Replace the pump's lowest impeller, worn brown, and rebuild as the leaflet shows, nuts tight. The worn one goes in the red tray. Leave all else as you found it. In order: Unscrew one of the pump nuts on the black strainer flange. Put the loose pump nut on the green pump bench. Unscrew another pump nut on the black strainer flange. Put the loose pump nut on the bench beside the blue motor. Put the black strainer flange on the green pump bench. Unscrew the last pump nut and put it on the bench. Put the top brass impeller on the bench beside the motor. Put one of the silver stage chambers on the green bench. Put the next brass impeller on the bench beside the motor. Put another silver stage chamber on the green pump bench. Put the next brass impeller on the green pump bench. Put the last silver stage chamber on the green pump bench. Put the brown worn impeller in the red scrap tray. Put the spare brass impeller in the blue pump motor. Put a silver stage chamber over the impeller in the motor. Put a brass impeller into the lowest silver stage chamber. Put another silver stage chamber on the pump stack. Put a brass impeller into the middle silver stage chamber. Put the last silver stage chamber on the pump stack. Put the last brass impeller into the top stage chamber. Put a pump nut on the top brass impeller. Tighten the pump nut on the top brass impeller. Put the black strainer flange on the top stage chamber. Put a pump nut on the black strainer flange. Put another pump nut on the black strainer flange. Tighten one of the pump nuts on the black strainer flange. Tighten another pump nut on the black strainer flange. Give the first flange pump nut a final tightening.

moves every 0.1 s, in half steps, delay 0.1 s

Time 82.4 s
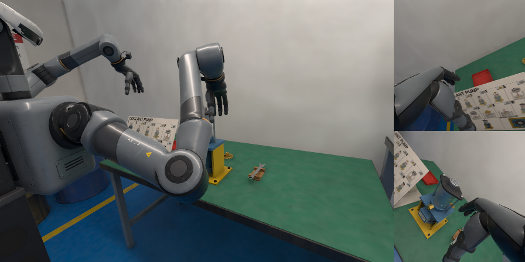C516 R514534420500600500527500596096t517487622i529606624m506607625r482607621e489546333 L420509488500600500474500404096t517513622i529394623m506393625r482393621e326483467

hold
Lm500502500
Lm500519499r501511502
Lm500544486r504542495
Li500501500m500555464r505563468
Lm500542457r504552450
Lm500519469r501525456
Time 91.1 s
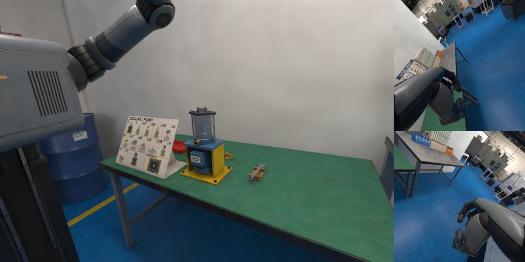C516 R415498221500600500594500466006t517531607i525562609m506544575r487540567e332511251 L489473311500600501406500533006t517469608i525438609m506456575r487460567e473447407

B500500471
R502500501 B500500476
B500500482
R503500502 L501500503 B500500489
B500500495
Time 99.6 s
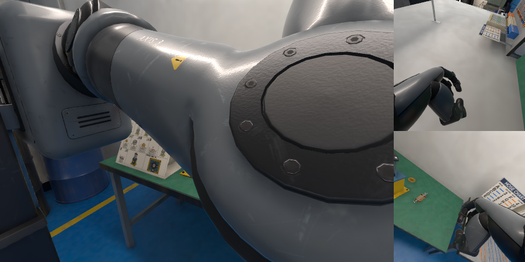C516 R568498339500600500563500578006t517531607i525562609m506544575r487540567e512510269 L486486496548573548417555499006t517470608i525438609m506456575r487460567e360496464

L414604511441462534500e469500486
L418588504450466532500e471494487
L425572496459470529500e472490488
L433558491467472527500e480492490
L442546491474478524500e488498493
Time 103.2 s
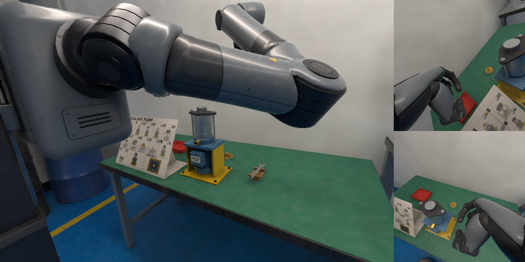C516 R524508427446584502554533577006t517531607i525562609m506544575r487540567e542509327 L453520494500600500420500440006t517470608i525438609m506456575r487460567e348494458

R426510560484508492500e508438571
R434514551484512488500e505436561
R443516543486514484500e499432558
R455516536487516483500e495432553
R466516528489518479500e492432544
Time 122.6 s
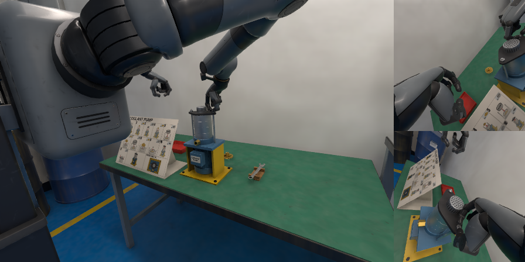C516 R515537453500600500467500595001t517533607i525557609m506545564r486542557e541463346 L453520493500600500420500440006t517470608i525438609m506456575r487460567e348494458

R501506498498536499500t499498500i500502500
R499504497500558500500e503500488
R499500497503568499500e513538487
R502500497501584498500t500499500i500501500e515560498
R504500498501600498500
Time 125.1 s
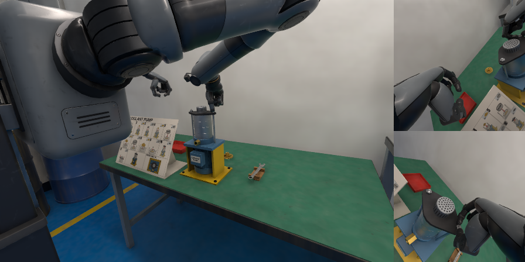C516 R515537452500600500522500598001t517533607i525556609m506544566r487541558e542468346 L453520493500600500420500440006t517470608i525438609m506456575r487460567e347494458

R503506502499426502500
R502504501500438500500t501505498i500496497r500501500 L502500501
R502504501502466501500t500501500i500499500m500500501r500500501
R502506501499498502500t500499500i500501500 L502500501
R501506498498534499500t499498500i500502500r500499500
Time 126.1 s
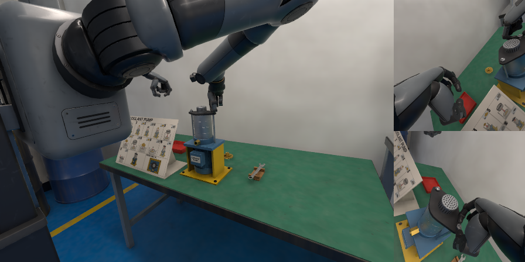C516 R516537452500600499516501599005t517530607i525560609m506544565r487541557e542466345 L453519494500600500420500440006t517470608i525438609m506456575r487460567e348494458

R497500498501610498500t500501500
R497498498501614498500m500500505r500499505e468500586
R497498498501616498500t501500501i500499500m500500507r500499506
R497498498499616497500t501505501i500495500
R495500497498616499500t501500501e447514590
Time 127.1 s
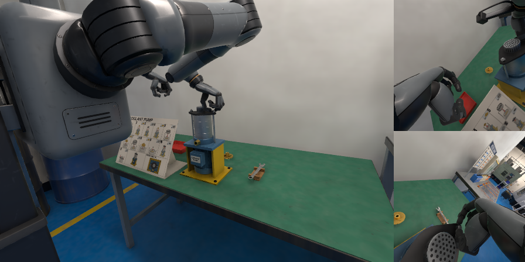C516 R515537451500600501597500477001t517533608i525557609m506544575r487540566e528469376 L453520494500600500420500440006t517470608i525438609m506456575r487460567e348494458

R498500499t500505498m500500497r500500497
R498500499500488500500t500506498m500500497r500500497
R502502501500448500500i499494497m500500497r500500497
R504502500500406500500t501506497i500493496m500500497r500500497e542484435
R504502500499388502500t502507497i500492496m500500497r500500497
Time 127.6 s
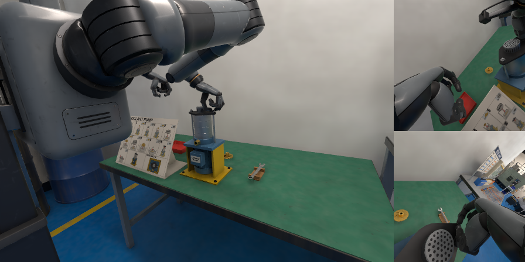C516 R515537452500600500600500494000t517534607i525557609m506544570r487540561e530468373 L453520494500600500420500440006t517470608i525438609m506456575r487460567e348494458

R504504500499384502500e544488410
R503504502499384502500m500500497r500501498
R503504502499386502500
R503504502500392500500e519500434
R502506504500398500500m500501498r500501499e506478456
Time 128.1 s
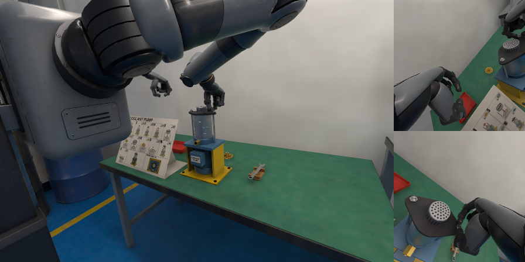C516 R515537452500600499553501585001t517533607i525557609m506544565r487541558e541466351 L453520493500600500420500440006t517470608i525438609m506456575r487460567e348494458

R502504504500410500500
R502504501499422502500
R502506501499430502500
R501504503501444503500t501504499i500496498r500501500
R502504501502470501500t500501500i500499500r500500501
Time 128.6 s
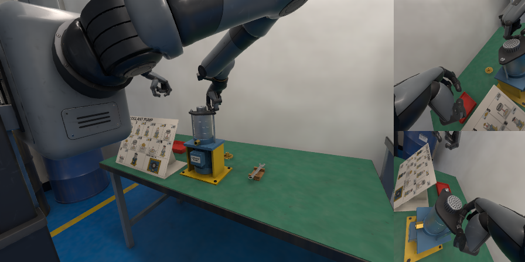C516 R515537453501600500475501597001t517533607i525557609m506545564r487542557e541462346 L453520494500600500420500440006t517470608i525438609m506456575r487460567e348494458

R502504501500502500500t500499500i500501500r500499500
R503506499498538499500t499498500i500502500r500499500
R501506498498560499500t499497500i500503500e504502490
R499502497500570500500t500498500e512540491
R502500497503586499500e513558501
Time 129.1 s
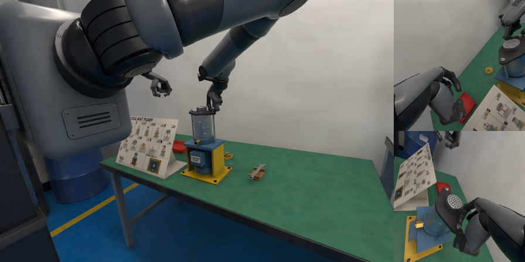C516 R515537453500600499487501599004t517531607i525559609m506545564r487541557e541463345 L453520494500600500420500440006t517470608i525438609m506456575r487460567e348494458

R502500497503602499500
R499498497501612498500t500501500i500501500m500499502r500500501
R497498498501616498500i500501500
R496498500502616497500m500499503r500500503e465498591
R497498498499616497500t501502500i500498500m500499510r500499509e455492597
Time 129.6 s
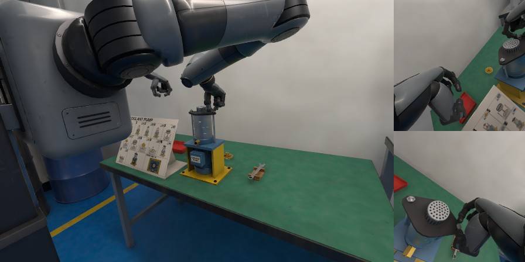C516 R516537452499600500573501568005t517531607i525561609m506544565r487541558e541472354 L453520493500600500420500440006t517470608i525438609m506456575r487460567e348494458

R497498498498616499500t501505500i500495500m500500509e446498596
R495498497498610499500t500500501e446502584
R497498498497570498500i499495500
Rt501501499i500498499
Rt501503498i500497498m500500498r500500498
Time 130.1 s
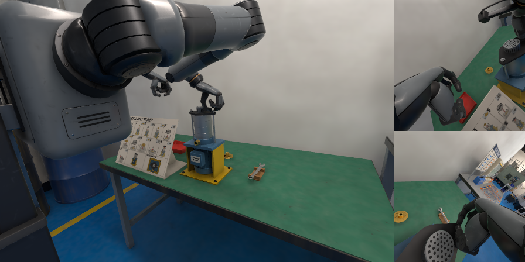C516 R515537451500600501598500480002t517532608i525557609m506544574r487540567e529472375 L453520494500600500420500440006t517470608i525438609m506456575r487460567e348494458

R497502498497492501500t501504498m500500497r500500497
R500502500500454500500t500504499i500496498e517482473
R502502501500412500500t500504499m500500497r500500497
R504502500499390502500t501504499i500495497m500500497r500500497
R504504500499386502500t501505499i499494497m500500497e545492411
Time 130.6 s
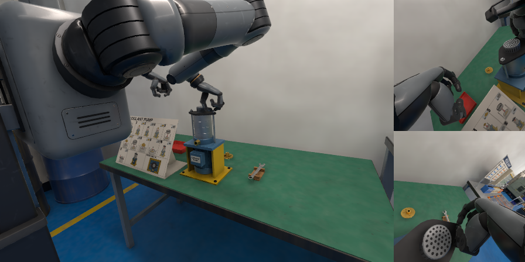C516 R515537452500600500599500512001t517534607i525557609m506544571r487540564e533469369 L453520494500600500420500440006t517470608i525438609m506456575r487460567e348494458

R504504500499386502500t501506498m500500497r500500497
R503504502497386501500e530494413
R503506502499392502500t501507497i499493496m500500497r500501498
R503506502499398502500
R503504502500408500500m500500497r500501498e504488470
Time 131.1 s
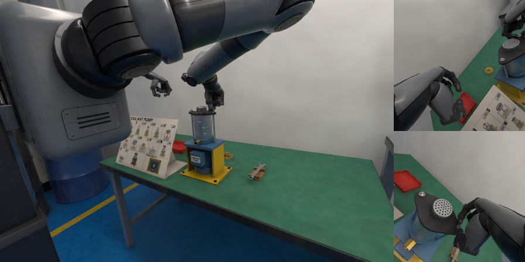C516 R515537452500600499538501592001t517533607i525557609m506544567r487541559e542468348 L453520493500600500420500440006t517470608i525438609m506456575r487460567e348494458

R503504502502418501500
R503504502499426502500
R503504502499442502500t501504499i500496498
R503504502501468503500t500501500i500499500m500500501r500500501
R503504499500502500500t499499500i500501500
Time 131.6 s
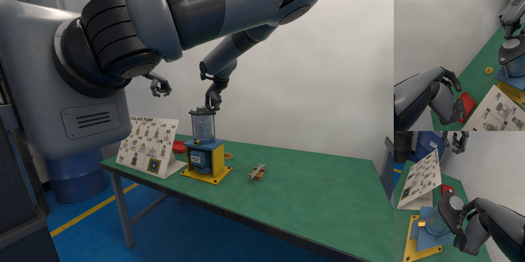C516 R515536453500600500467500594001t517533607i525557609m506544564r487542558e542466345 L453520493500600500420500440006t517470608i525438609m506456575r487460567e348494458

R501506498498538499500t499498500i500502500
R501504498500562500500t500497500i500502500
R501500498503574499500e502508497
R502500497501584498500i500501500
R501500498500592500500t500501500i500501500
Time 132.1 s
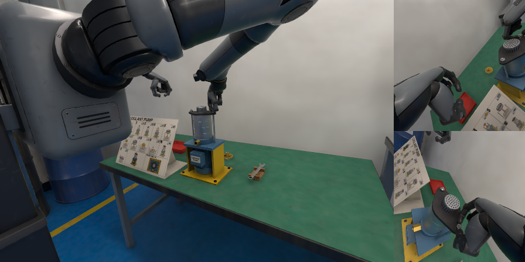C516 R516537452500600500502500600004t517531607i525559609m506544565r487542559e542466344 L453520494500600500420500440006t517470608i525438609m506456575r487460567e348494458

R499498497503602499500
R497498498501610498500e479502572
R497498498501614498500i500501500m500499504r500499504
R497498498499616497500i500499500m500500510r500499508e458502596
R497500498498616499500t501505500i500495500m500500509
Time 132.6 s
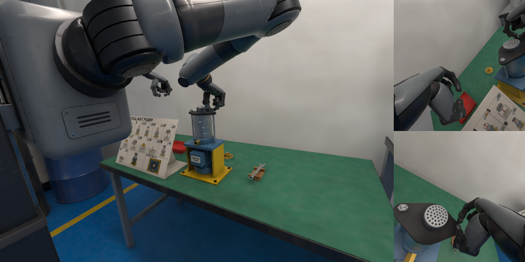C516 R515537452499600501584500555004t517532607i525560609m506544566r487541559e538468359 L453519494500600500420500440006t517470608i525438609m506456575r487460567e348494458

R496498500498614499500t501500500e446512589 L500500500
R494500499498582499500i500495500e455498562
R497502498498536499500t501501500i500499499
Rt500504499i500497498m500500498r500500498
Rm500500497r500500497
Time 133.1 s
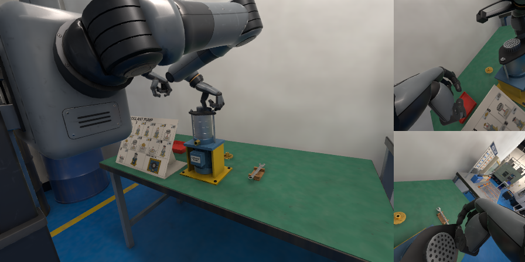C516 R515537452500600501597500477001t518532607i525556609m506544575r487541566e528469376 L453520494500600500420500440006t517470608i525438609m506456575r487460567e348494458

R497500498497498501500t500505499i500496498
R500502500497464501500i500495498m500500497r500500497
R503502499499418502500i500494497m500500497r500500497
R504502500499392502500t501505498m500500497e548486422
R504504500499386502500m500500497r500500497
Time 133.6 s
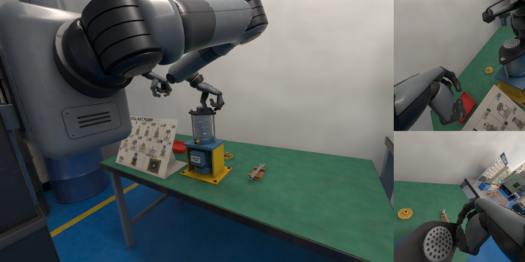C516 R515537452500600500600500506000t517534607i525557609m506544570r487541562e532468371 L453520494500600500420500440006t517470608i525438609m506456575r487460567e348494458

R504504500499384502500t502506497i500493496m500500497e540490407
R503504502499384502500
R503504502499388502500t502508497m500500497r500501498
R504504500499394502500e513492445
R503504502500404500500e500472469
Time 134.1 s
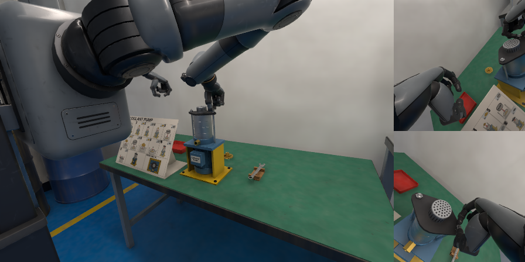C516 R515536452500600499543501590001t517533607i525557609m506544566r487541559e541467349 L453520493500600500420500440006t517470608i525438609m506456575r487460567e348494458

R503504502502418501500m500501498r500501499
R503504502501428503500
R503504502499436502500t501506498i499494497
R501504503500458500500t501502499i500498499m500499501
R503504502502488501500t500499500i500501500r500499501
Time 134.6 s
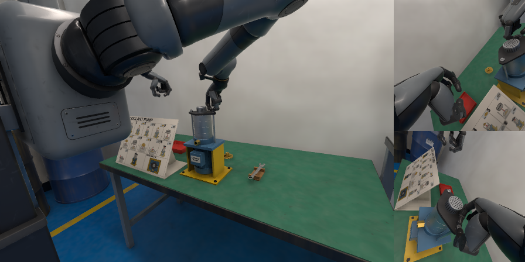C516 R515536453500600500470501595001t517533607i525557609m506545563r486542557e541463346 L453520493500600500420500440006t517470608i525438609m506456575r487460567e348494458

R503506499500524500500t499499500i500502500
R501504498498552499500t499498500i500503500e501494491
R501500498501566498500t500498500e508518486
R502500497503576499500t500498500
R501500498503588499500i500501500m500500501
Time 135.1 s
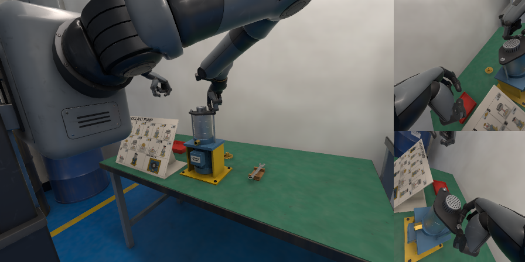C516 R516537452500600499495501600004t517531607i525559609m506544564r487542558e542464345 L453520494500600500420500440006t517470608i525438609m506456575r487460567e348494458

R498500499503596499500t500501500i500501500m500500502r500500501
R498498499501606498500t500501500i500501500m500500502
R498498499501614498500m500500503r500499502e473502582
R497498498501616498500m500500505r500499505
R495498497500616500500t500500501i499496501m500500508r500499508e454504594
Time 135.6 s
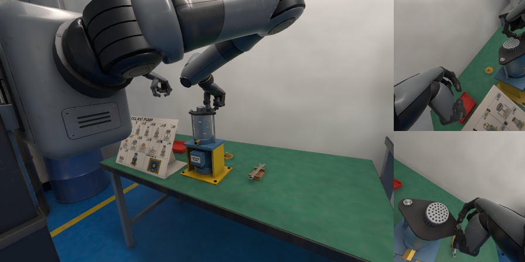C516 R516537452499600500577500563005t517531607i525561609m506544567r487541559e539468357 L453520494500600500420500440006t517470608i525438609m506456575r487460567e348494458

R495498497498616499500i500495500
R494498499498600499500i500495500r500500503e447502578
R496500500498556499500i499495500e463486545
Rt501502499i500498499
R498500496497500501500t501504498i500497497m500500498r500500498
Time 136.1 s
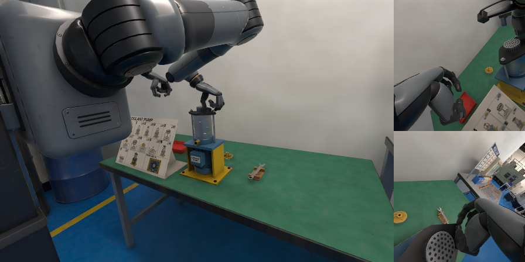C516 R515537452500600501598500479003t517531608i525557610m506544575r487540567e528468376 L453520494500600500420500440006t517470608i525438609m506456575r487460567e348494458

R497502498497482501500t501505498i500497497m500500497r500500497
R500502500499440502500t500505499i499495498r500500497e523482462
R503502502499404502500m500500497r500500497e545488431
R503502502499388502500m500500497r500500497
R503504502499386502500m500500497r500500497
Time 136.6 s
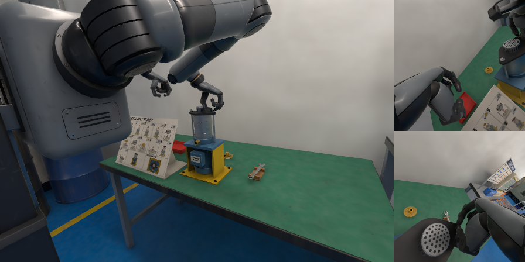C516 R515537452500600500598500518000t517533607i525556609m506544571r487540563e532465368 L453520494500600500420500440006t517470608i525438609m506456575r487460567e348494458

R502506501499386502500i500494497m500500497r500501498e537502413
R502506501499388502500
R502506501499392502500t502506498m500500498r500501498e518500436
R502506501499398502500
R502506501500410500500t502507497i500493496m500501498r500501498
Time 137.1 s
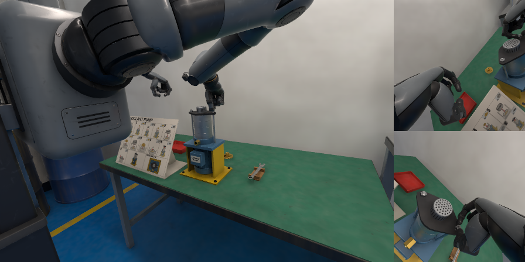C516 R515536452500600499533501594001t516533607i525556609m506544567r487541560e541465347 L453520493500600500420500440006t517470608i525438609m506456575r487460567e347494458

R502506501502424501500e497488498
R502506501499430502500i499492496m500501498r500501499
R502504501499448502500t501504499i500496498m500499500 L502500501
R502504501499476502500t500500501i500500501m500499501r500499501
R503506499500510500500t500499500i500501500r500499501
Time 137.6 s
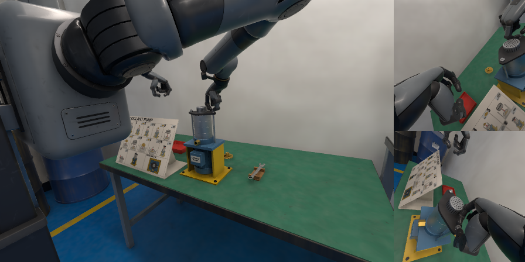C516 R515536453500600500466500594001t517533607i525556609m506545565r486543558e541464346 L453520494500600500420500440006t517470608i525438609m506456575r487460567e348494458

R504506498500544500500t499498500i500502500
R501504498500562500500t500497500i501503500e507512485 L498500499
R501502498501572498500
R504502498503584499500
R501498498503594499500t500501500i500501500m500500501
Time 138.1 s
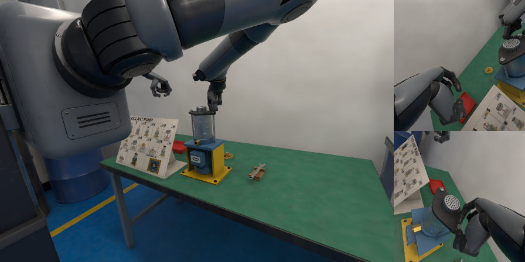C516 R516537452500600499504501600005t517530607i525559609m506544566r487542559e542466345 L453520493500600500420500440006t517470608i525438609m506456575r487460567e348494458

R499498497501602498500
R497498498501610498500
R497498498501616498500i500501500m500500504r500499504e467502588
R497498498501616498500t501502500i500498499m500500508r500499508
R497498498498616499500t500505500i499494499
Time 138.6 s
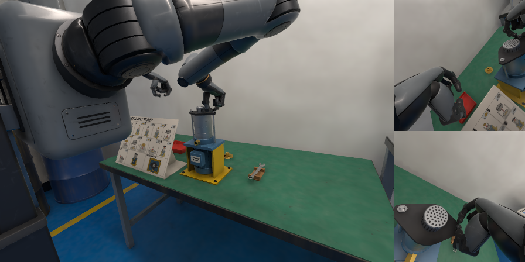C516 R515537452499600501585500553004t517531607i525560609m506544568r487541559e538468359 L453520493500600500420500440006t517470608i525438609m506456575r487460567e348494458

R494500499498612499500t501500500e443502589
R494500499498578499500t500499500i499495500e453486561
Rt501502499i500499499
R498502496497506501500t501504498i500497497m500500497r500500498
Rt501505498i500497497r500500497
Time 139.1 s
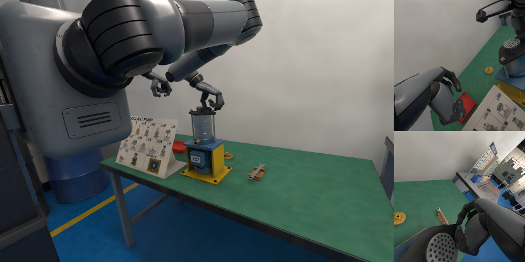C516 R515537452500600501597500478002t517532607i525557610m506544575r487541566e528468376 L453520494500600500420500440006t517470608i525438609m506456575r487460567e348494458

R498502499497496501500t500505499i499495498m500500497
R500502500497460501500t500506498i499494497m500500497r500500497
R503502499499416502500t500506498m500500497r500500497e538482441
R504504500499392502500t501506498i499493496m500500497
R504504500499384502500t501507497i499492496m500500497r500500497e545486411
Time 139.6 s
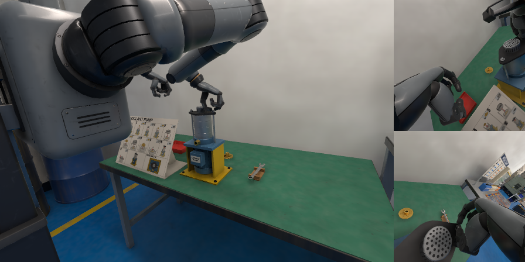C516 R515536452500600500600500508000t517534607i525557609m506544570r487541562e531467371 L453520494500600500420500440006t517470608i525438609m506456575r487460567e348494458

R504504500499382502500
R503504502499384502500m500500497r500501497
R504504500499390502500e523498425
R504506500499394502500t502508497m500500497r500501498e510486450 L502500501
R503506502500406500500e501478472
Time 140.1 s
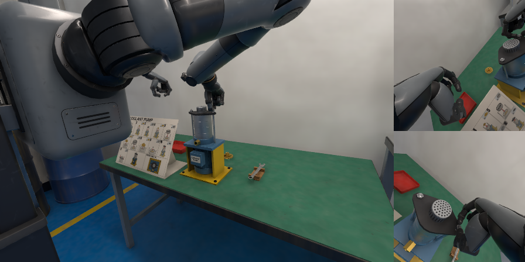C516 R515536452500600500541500591000t517533607i525557609m506544566r487542558e541465348 L453520493500600500420500440006t517470608i525438609m506456575r487460567e348494458

R503504502500420500500
R504506500499428502500
R503504502499436502500t501506498i499495497m500501500r500501499
R503504502502460501500t500502499i500498499m500501500r500501500
R503504502502492501500t500499500i500501500m500500501r500500501
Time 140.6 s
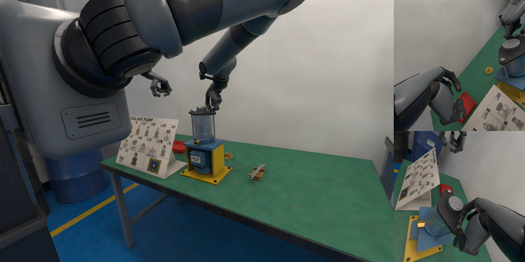C516 R515536453500600499469501595001t517533607i525557609m506544564r487542557e541462346 L453520493500600500420500440006t517470608i525438609m506456575r487460567e348494458

R503506499500528500500t499498500i500502500m500499500r500499501 L500500500
R503504499498554499500i500503500e500494493
R501500498500564500500t500498500e509524489
R499500497503576499500i500501500e516556493
R502500497503596499500
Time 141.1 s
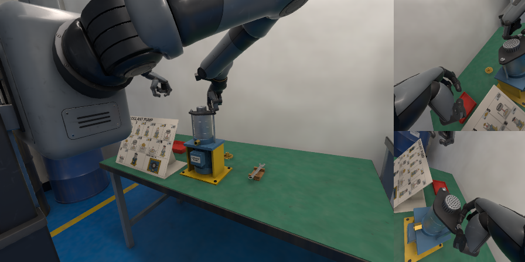C516 R515537452500600499495501600004t517531607i525559609m506544564r487542558e541464345 L453520494500600500420500440006t517470608i525438609m506456575r487460567e348494458

R501500498503610499500i500501500m500500504r500499503
R498498499501614498500t500501500i500501500
R496498500501616498500m500500505r500499504
R495498497499616497500m500500505r500499504e458494596
R495498497499614497500t500500501i499495500m500500507r500500506e448488597
